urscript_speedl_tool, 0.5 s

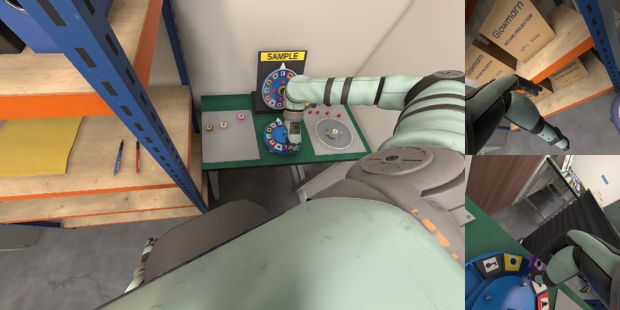R 230 544 313, 0 100 0, 3 0 -100, 11, tips 13 22 104, 13 54 105, 6 37 53. L -280 822 -45, 0 100 0, 42 0 -91, 81, tips 13 10 103, 18 -89 104, 3 -90 105. Base. Camera 903, 4 89 45, 100 -4 0

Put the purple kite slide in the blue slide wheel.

speedl(in_tool([0.004, 0.003, 0.020, 0.00, -0.01, -0.10]), a=5) # right
rq_move(255) # right
set_thumb([0.000, 0.000, 0.000]) # right
set_index([0.000, 0.003, 0.001]) # right
set_middle([0.000, 0.000, 0.000]) # right
speedl(in_tool([0.000, 0.000, 0.000, 0.00, 0.00, 0.00]), a=5) # left
rq_move(0) # left
set_thumb([0.000, 0.000, 0.000]) # left
set_index([0.000, 0.000, 0.000]) # left
set_middle([0.000, 0.000, 0.000]) # left
set_base([0.000, 0.000, 0.000])
